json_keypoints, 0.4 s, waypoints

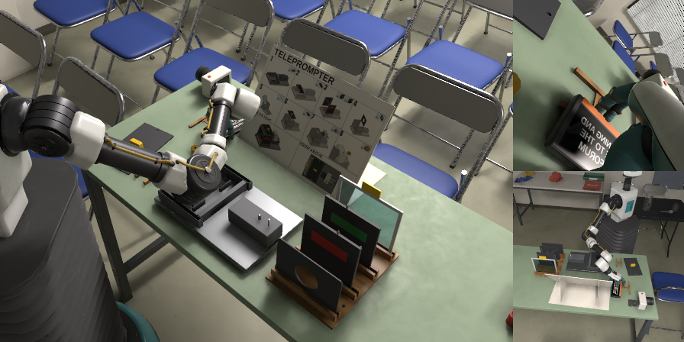R 506 -457 22, 25 -3 -97, 67 73 15, 67, tips 15 6 125, 24 89 126, 6 88 125, -10 41 57, -21 40 52. Base. Camera -761 -631 1067, 72 4 -69, 6 -100 0
{"arm": {"points": [475.5, -452.7, 138.4, 476.7, -488.4, 15.8, 535.2, -425.2, 28.9], "thumb": [15.4, 6.1, 124.8], "index": [23.7, 88.5, 125.5], "middle": [6.2, 87.9, 124.9], "ring": [-9.7, 41.4, 57.0], "little": [-21.5, 40.1, 51.9]}, "base": [0.0, 0.0, 0.000]}

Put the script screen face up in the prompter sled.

{"arm": {"points": [457.3, -436.0, 137.3, 463.6, -466.1, 15.8, 512.3, -413.5, 26.9], "thumb": [15.6, 17.8, 124.6], "index": [22.7, 82.3, 125.5], "middle": [6.2, 81.9, 124.9], "ring": [-10.7, 42.6, 55.8], "little": [-21.5, 41.3, 50.7]}, "base": [0.0, 0.0, 0.001]}
